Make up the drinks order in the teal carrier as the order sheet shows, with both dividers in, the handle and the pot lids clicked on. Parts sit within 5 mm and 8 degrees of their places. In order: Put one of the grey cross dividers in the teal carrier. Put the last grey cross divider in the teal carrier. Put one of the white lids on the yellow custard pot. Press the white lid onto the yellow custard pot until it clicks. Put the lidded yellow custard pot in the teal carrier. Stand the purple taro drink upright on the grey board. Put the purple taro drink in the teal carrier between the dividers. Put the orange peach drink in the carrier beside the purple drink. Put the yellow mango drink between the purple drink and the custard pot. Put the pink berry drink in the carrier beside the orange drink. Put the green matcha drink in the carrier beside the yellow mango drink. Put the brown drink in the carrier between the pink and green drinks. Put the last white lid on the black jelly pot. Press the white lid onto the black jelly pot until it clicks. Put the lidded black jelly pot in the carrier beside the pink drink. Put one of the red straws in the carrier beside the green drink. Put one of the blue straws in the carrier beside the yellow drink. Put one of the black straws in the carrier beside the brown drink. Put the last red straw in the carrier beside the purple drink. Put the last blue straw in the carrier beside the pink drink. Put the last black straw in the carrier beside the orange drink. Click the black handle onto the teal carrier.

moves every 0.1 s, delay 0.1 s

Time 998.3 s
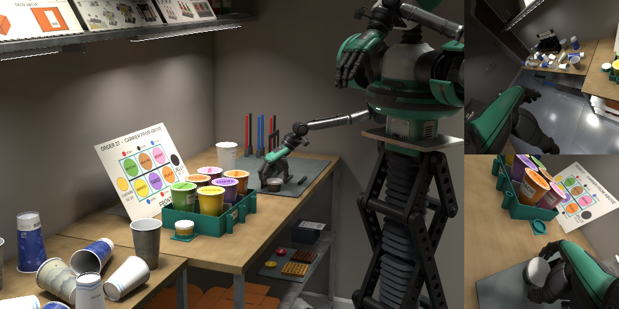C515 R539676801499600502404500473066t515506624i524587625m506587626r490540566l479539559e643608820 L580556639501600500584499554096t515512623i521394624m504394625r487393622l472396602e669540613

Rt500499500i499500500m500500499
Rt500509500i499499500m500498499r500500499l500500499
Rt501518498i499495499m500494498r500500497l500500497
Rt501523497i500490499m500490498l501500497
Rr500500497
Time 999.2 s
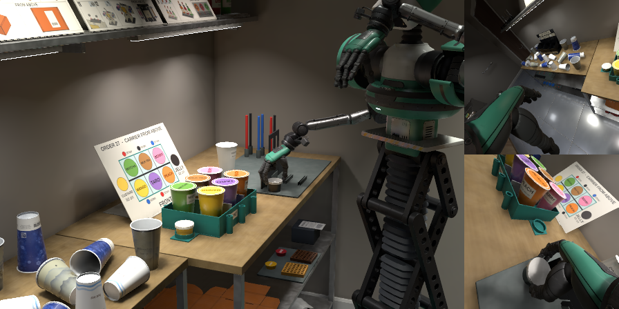C515 R539675801499600502404500473055t515512625i524581625m506582625r490540561l479540555e643608820 L580556639501600500584499554096t515512623i521394624m504394625r487393622l472396602e669540613

R498474499500501499500
R495460497499502499500t502523496r500501498l500501498
R488456492499505500500
R476463485500511500500
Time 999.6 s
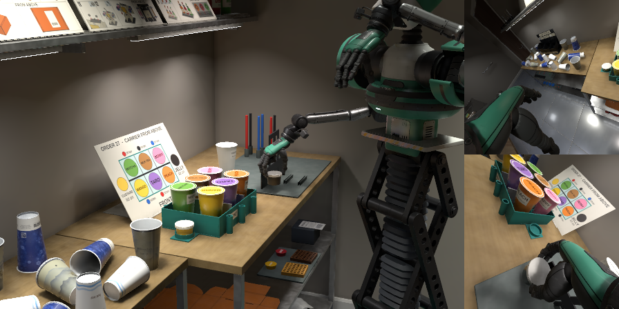C515 R538665801500600502403501475055t515512625i524581625m506582625r490540558l479540553e643607821 L580556639501600500584499554096t515512623i521394624m504394625r487393622l472396602e669540613

R465474480500516500500t501523496r499501499l500501499
R459481477500518500500
R458486476500518500500
R458488476500518500500r500501499
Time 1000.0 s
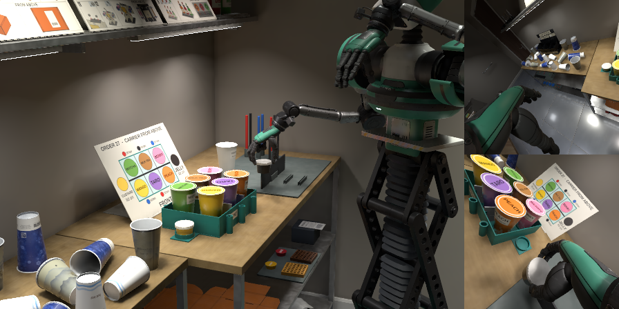C515 R525653793500600501400500495054t515512624i524581625m506582626r490542557l478542551e630617816 L580556639501600500584499554096t515512623i521394624m504394625r487393622l472396602e669540613

R459490476500518500500
R461493476500518500500
R465498479500516500500
R472506483500512500500
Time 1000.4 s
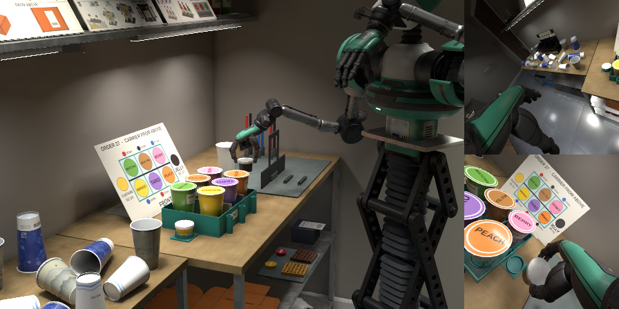C515 R506650782501600501403501524054t515512624i524581625m506582626r490542556l478542551e604627802 L580556639501600500584499554096t515512623i521394624m504394625r487393622l472396602e669540613

R482513489500508501500
R492518495500504501500
R498517498
R500511500
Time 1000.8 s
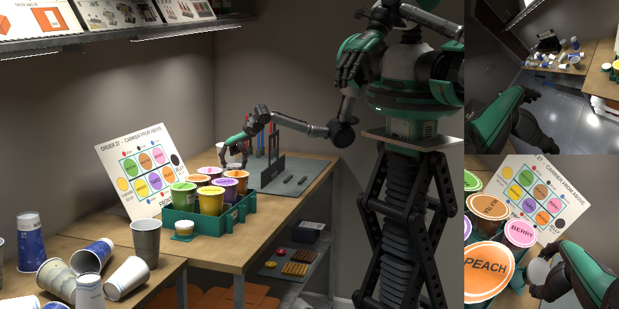C515 R499655778501600501406501534055t515512624i524581625m506582626r490542556l478542551e600628797 L579556639501600500584499554096t515512623i521394624m504394625r487393622l472396602e669540613

hold
hold
hold
hold
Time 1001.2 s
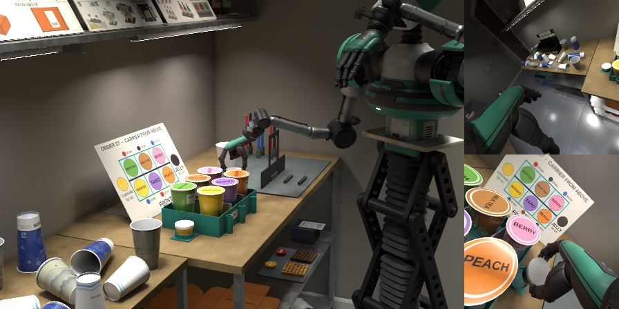C515 R499657778501600501406500534055t515512624i524581625m506582626r490542556l478542551e601628797 L579556639501600500584499554096t515512623i521394624m504394625r487393622l472396602e669540613

hold
R500510500
R499521499
R500529499
R500531500
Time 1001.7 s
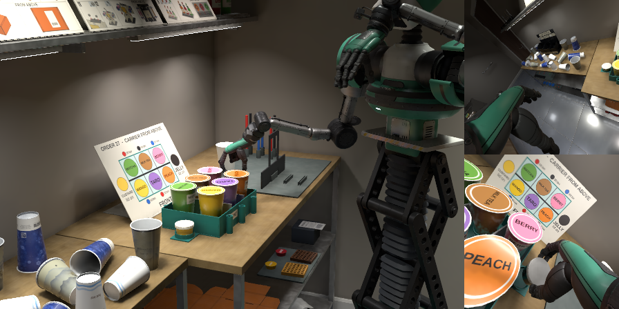C515 R499662778501600501406500534055t515512624i524581625m506582626r490542556l478542551e601628797 L580556639501600500584499554096t515512623i521394624m504394625r487393622l472396602e669540613

R501527500
R500520500
R500516500
R501513500
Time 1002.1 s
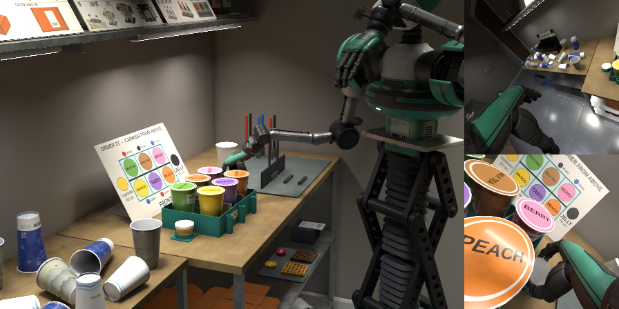C515 R499673778501600501406501533055t515512624i524581625m506582626r490542556l478542551e603628796 L579556639501600500584499554096t515512623i521394624m504394625r487393622l472396602e669540613

R501508500
hold
hold
R500499501t501517498i499492499m500491498
